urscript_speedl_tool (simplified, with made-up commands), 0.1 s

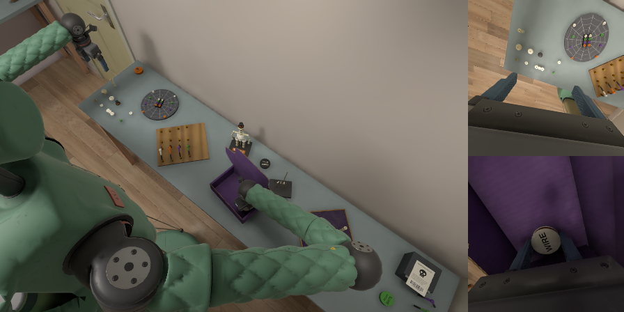R 54 1248 365, 0 100 0, 85 0 53, 52. L -655 934 962, -1 100 0, 85 1 -52, 110. Base. Camera 1266, 0 89 45, 100 0 0

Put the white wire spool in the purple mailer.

right: speedl(in_tool([0.000, 0.000, 0.000, 0.00, 0.00, 0.00]), a=5)
right: rq_move(84)
left: speedl(in_tool([0.000, 0.000, 0.000, 0.00, -0.02, 0.00]), a=5)
left: rq_move(83)
set_base([0.000, 0.000, 0.00])
